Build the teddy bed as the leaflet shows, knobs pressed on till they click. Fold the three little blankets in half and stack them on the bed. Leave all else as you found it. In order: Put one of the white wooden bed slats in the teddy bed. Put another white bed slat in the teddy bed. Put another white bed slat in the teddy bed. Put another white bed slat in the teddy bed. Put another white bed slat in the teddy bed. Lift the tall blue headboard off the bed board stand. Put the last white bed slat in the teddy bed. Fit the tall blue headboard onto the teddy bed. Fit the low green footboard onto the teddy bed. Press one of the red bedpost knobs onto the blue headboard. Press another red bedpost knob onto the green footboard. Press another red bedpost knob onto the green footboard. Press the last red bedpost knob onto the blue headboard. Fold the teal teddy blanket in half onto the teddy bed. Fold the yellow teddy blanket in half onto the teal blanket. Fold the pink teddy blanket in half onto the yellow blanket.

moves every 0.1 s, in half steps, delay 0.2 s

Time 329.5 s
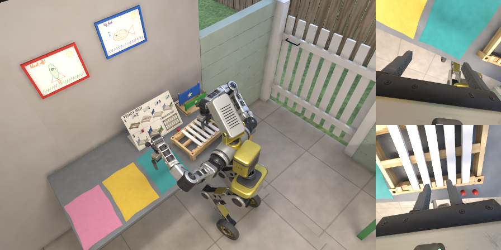C548 R503859563499600500567501574035e550820614 L433843476500600500563500578110e474801417

R548470533e558488509
R539476525500496500500e556482502
R525482516e538488500
R515490510
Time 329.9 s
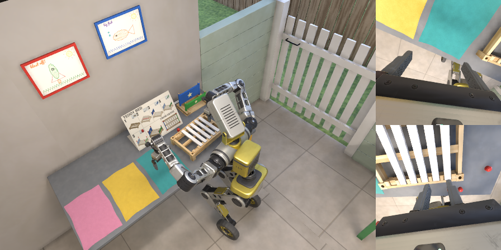C548 R514852571500600500564500577035e564819617 L433843476500600500563500578110e474801417

R507496507
hold
R500500500
hold
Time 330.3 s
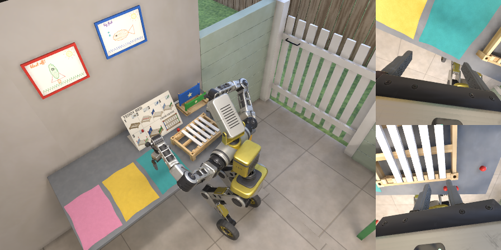C548 R517850573499600500563500578035e570817618 L433843476500600500563500578110e474801417

B499500499
B493500492
B481500478
B468501463
R505498499500500500500 L503498499 B456502450
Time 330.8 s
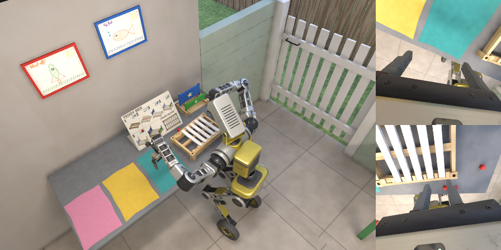C548 R520850573500600500565500576035e572817617 L434843477500600500564500577110e474801417

B448503440
L502500501 B443503434
B442504432
R500500500 L500500500 B443504434
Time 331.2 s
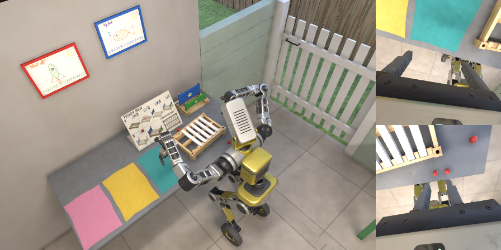C548 R548850563500600500576500565035e602817600 L447843482500600500576500565110e476801417

B448503439
B456502448
B467502461
B479501475
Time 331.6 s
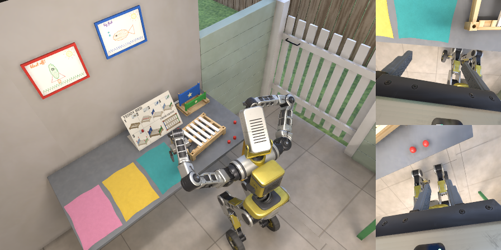C548 R578850545500600500587500548035e639817570 L463843486500600500587500549110e479801417

R496500501 L498502500 B492500489
L498500500 B500500495
B502500491
B501500483
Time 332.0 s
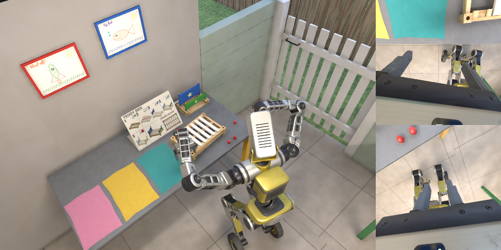C548 R587850538500600500590500543035e653817555 L469843486500600500590500543110e480801416

B499500474
L502500502 B499500467
B499500460
B500500454
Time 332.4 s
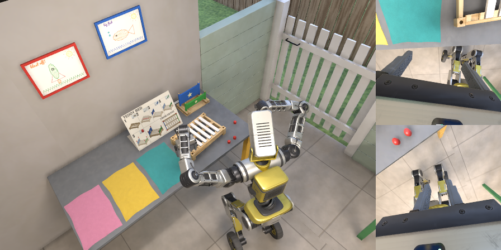C548 R591850538500600500593500537035e657817553 L470843494500600500593500537110e477801422

B500500448
R502500500 B500500443
B500500438
B500500433
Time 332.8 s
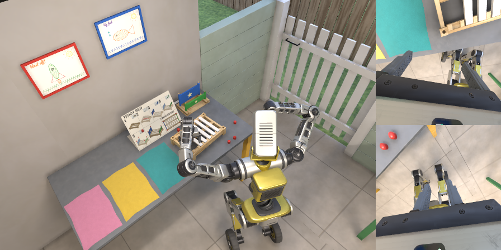C548 R603850536500600500597500523035e670817541 L477843511500600500597500523110e474801437

L500500502 B500500429
B500500425
B500500423
B500500421
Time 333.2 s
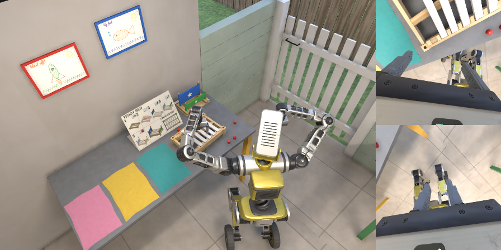C548 R620850530500600500600500501035e686817522 L491843533500600500600500502110e472801461

B500500420
B500500419
B500500419
B500500419
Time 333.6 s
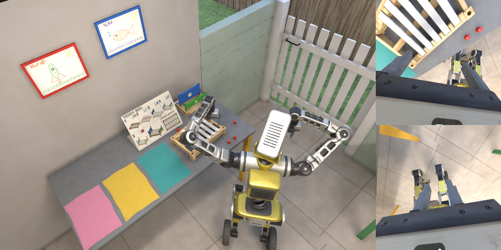C548 R637850519500600500597500477035e698817496 L513843554500600500597500477110e476801488

B500500421
B500500423
B500500426
B500500429
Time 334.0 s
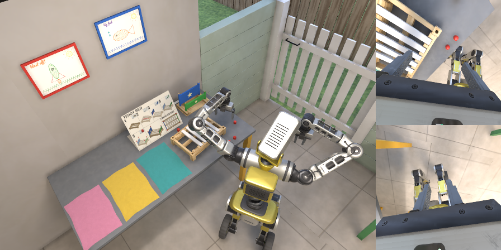C548 R651850505500600500588500453035e704817466 L539843568500600500589500454110e488801514

B500500433
B500500438
B500500443
B500500449
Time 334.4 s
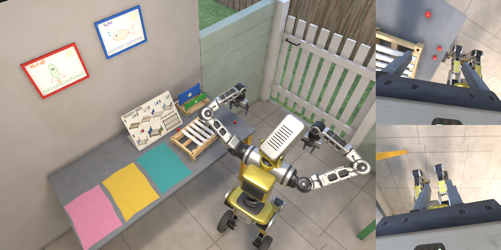C548 R659850489500600500576500435035e704817439 L564843576500600500577500436110e503801535

L498500499 B500500455
B500500461
B500500467
R499500502 B500500475
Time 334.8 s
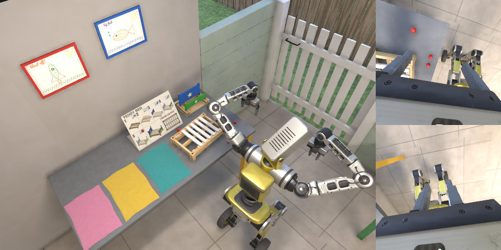C548 R663850478500600500565500424035e699817420 L582843577500600500566500425110e516801547

B500500483
L497500501 B500500490
B502500496
B508500500
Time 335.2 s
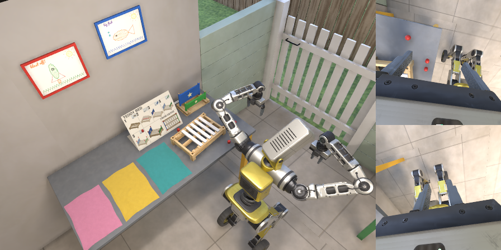C548 R665850472500600500560500420035e696817411 L591843577500600500560500420110e524801552

B518500500
B530500500
B541500500
B549500500
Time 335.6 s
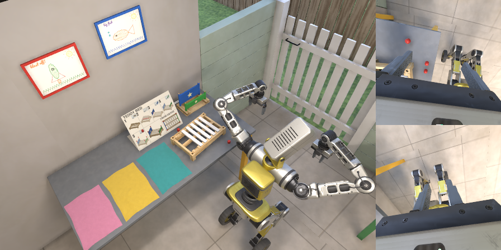C548 R669849475500600500560500420035e698817413 L595843581500600500560500420110e527801555

B556500500
B560500501
B563500501
B564500500
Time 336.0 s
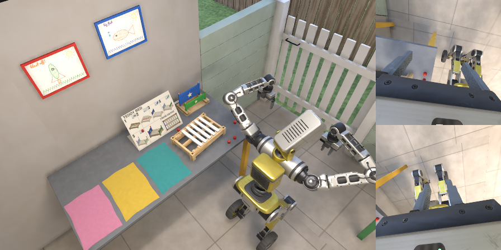C548 R687850489500600500560500420035e715817426 L613843594500600500560500420110e544801567

B562500500
B558500501
B552500501
B545500500
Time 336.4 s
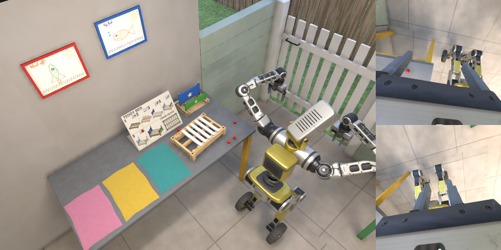C548 R710850506500600500560500420035e738817443 L636843612500600500560500420110e567801584

B536500500
B526500500
R498500499 B515500500
B505500501
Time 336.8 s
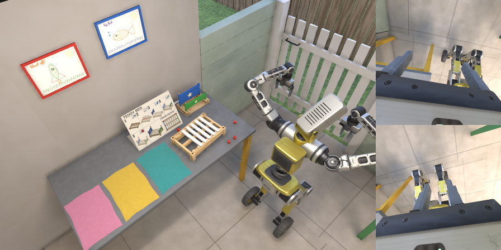C548 R725850518500600500560500420035e755817455 L651843623500600500560500420110e583801597

B502500505
B506500511
B511500518
B516500525
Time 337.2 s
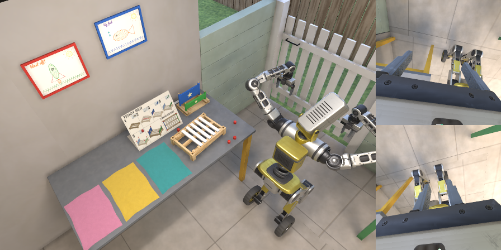C548 R727850520500600500561500421035e758817459 L651843624500600500561500421110e586801599

R500500500500498500500 B520500531
L500502500 B523501537
B526501543
R499500502 L497500501 B530501549
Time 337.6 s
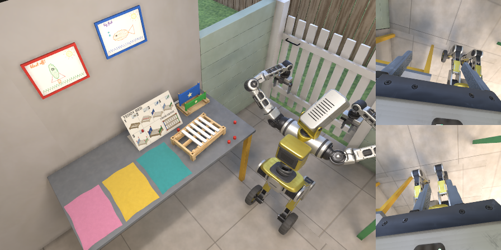C548 R731850531500600500568500427035e766817471 L647843629500600500568500426110e584801598

B533502554
B536502559
B538502564
L500500500 B541503568
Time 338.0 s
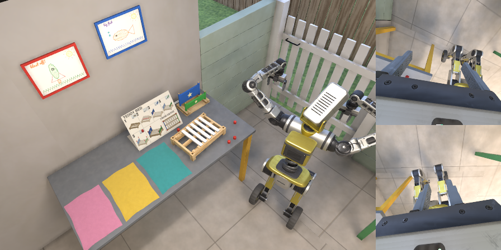C548 R736850554500600500579500438035e780817498 L638843637500600500578500438110e580801596

B543503571
B545503574
B546503577
B548503579
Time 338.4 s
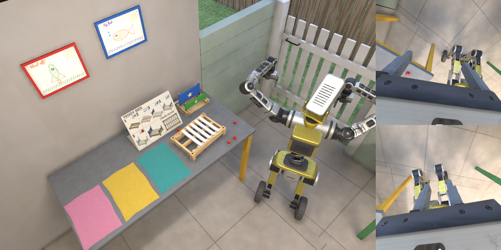C548 R737850585500600500590500457035e791817538 L623843645500600500590500456110e575801593

R498500501 B549504580
B549504581
B550504582
L499500498 B550504583
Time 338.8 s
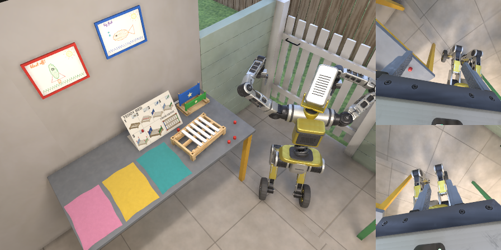C548 R730850619500600500598500480035e794817587 L604843649500600500598500480110e571801587

B549504582
B548504581
B548503579
B547503576
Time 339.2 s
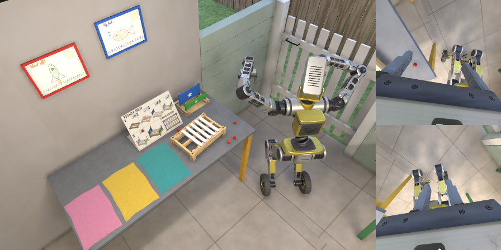C548 R713850652500600500600500506035e783817637 L584843649500600500600500505110e568801581

B545503574
B542503571
B540502567
B538502563
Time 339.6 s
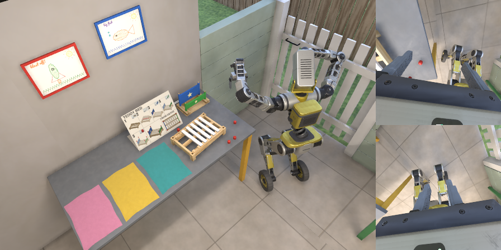C548 R691850678500600500596500529035e762817681 L567843645500600500596500529110e567801574

B536502559
B533502554
L500500500 B529501548
B525501542
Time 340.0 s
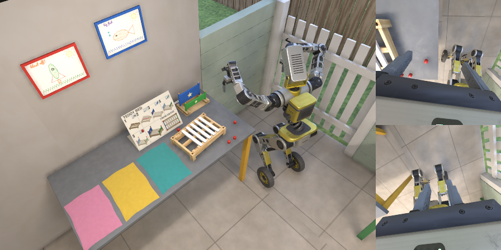C548 R669850694500600500588500547035e738817712 L553843638500600500589500546110e567801569

R502498498 B522501537
L500500500 B519501531
B515500524
B511500518
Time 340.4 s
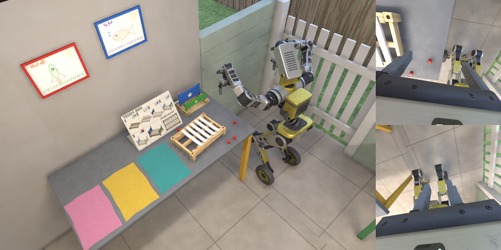C548 R653850703500600500582500558035e717817730 L545843632500600500582500557110e568801565

R502500501 L501498503 B506500511
B503500505
B502500508
B503500521
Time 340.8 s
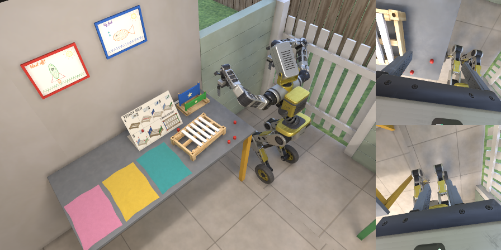C548 R647850705500600500579500562035e708817737 L543843630500600500579500561110e568801564

R498500499 L499502497 B505500536
B508500550
R498500499 B510500560
B511501566
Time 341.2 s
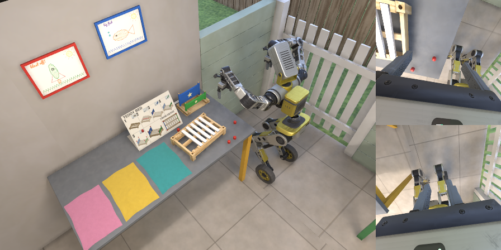C548 R640850705500600500574500568035e700817740 L542843622500600500574500567110e572801559

L501500498 B511501568
B511501566
B510500559
B508500550
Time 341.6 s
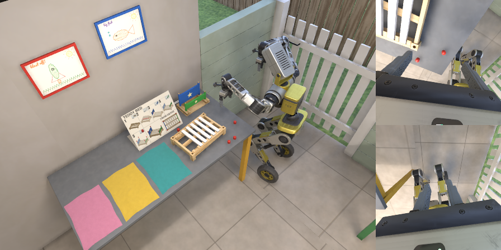C548 R620850702500600500558500581035e674817749 L542843600500600500559500581110e584801545

B506500537
B503500522
L499500501 B501500508
R501500501 L500498503 B500500501
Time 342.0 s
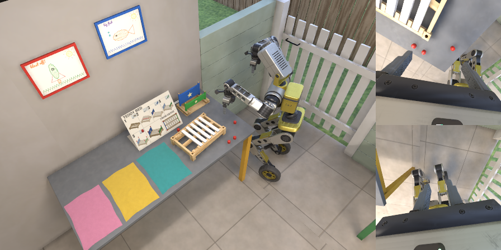C548 R608850698500600500546500589035e652817752 L544843586500600500547500588110e595801537

R501500501 B500500501
B501500504
B501500506
B501500507
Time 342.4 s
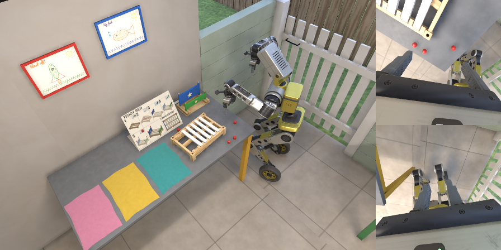C548 R608850698500600500545500589035e650817752 L545843585500600500546500589110e596801536

L500500500 B501500508
B502500510
B502500511
B502500512
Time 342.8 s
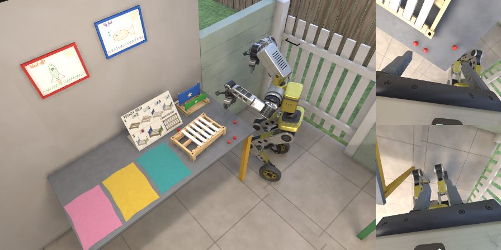C548 R606850697500600500543500590035e647817752 L545843583500600500544500590110e598801535

B502500513
B502500514
B502500515
B503500515
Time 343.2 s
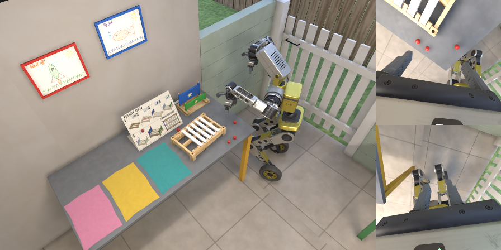C548 R602850695500600500540500592035e641817752 L546843579500600500540500592110e600801534

B503500516
B503500517
B503500517
B503500517
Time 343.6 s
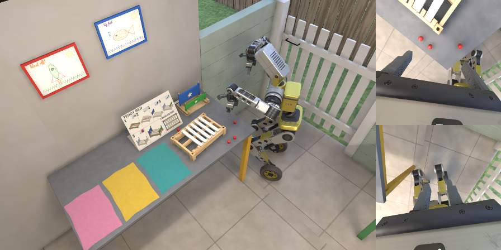C548 R598850693500600500535500594035e635817752 L548843574500600500536500593110e604801531

B502500517
B502500517
B503501517
B503501517
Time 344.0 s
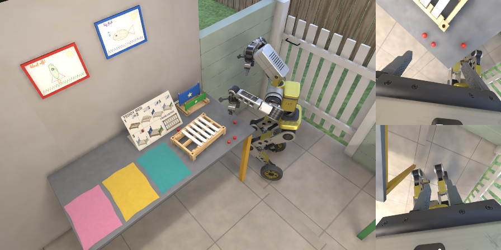C548 R594850690500600500530500595035e627817751 L550843569500600500531500595110e608801529

B503500516
B502499515
B502500515
B502500514
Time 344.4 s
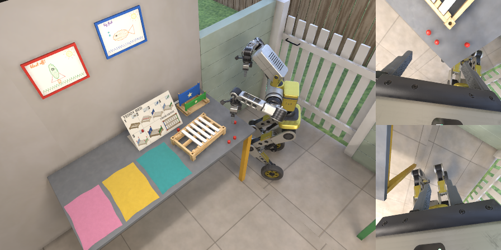C548 R590850688500600500525500597035e620817750 L553843564500600500526500597110e613801527

B502500513
B502500512
B502500511
B502500510
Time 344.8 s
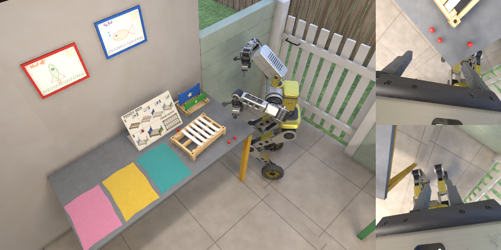C548 R587850685500600500521500598035e614817749 L555843560500600500522500598110e617801526

B502500509
B501500508
B501500506
L500500500 B501500504
